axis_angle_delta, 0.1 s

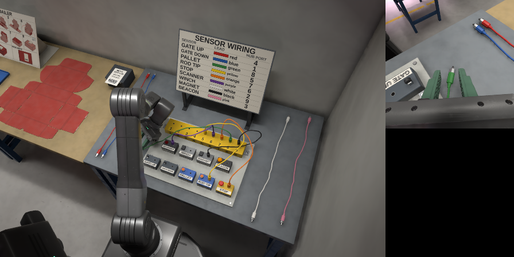R 447 194 875, -61 43 -67, 57 82 0, 32. Base. Camera -119 -367 2116, 49 24 -84, 34 -94 -6

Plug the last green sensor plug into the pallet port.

position: -0.2 0.1 -0.7; gripper: 3.5
base: 0.0 0.0 0.0
